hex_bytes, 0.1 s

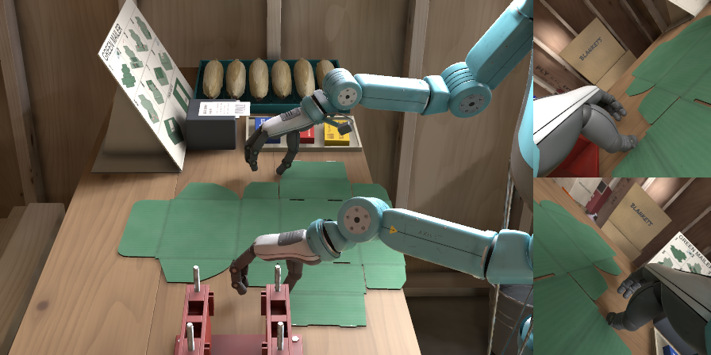R 6 750 1406, -28 96 -5, -94 -28 -17, 41, tips 16 20 124, 21 76 125, 4 77 125. L -4 750 985, -28 96 4, 95 28 -15, 41, tips 15 -20 124, 21 -76 125, 4 -76 125. Base. Camera 772, 0 48 88, 100 0 0

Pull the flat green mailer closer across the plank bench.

81879E7E88008008007558008008008008008008008008008138897D5800800800759800800800800800800800800800800800800
